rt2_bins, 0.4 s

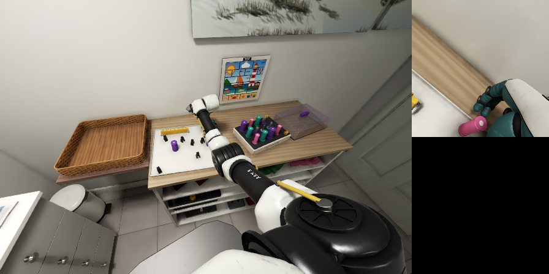R 677 -354 58, 0 0 -100, 98 -22 0, 37, tips 15 21 124, 24 73 125, 7 72 125, -10 40 66, -21 39 60. Base. Head -29 46. Camera 70 -43 640, 60 -33 -73, -48 -88 0

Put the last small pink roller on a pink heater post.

0 128 128 128 128 128 128 194 128 134 128 128 121 128 127 121 128 128 128 128 128 128 128 128 128 128 128 128
